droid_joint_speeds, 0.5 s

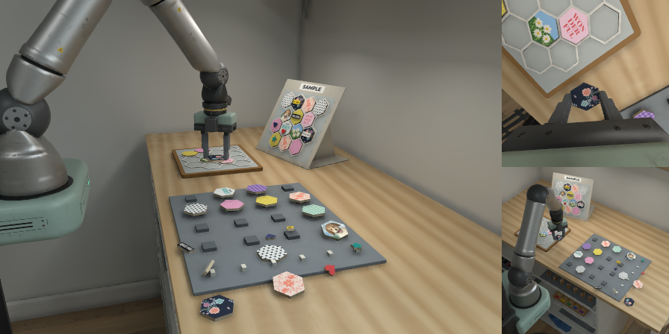R joints -7 30 14 112 -11 39 -32, 486 151 893, 0 0 -100, 87 -50 0, 49. Torso joints 514. Camera 264 -940 1230, 27 91 -32, 96 -29 0

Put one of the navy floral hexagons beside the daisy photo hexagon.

[-0.31, 0.23, -0.03, -0.21, -0.06, -0.02, 0.31, 0.61, 0.000]
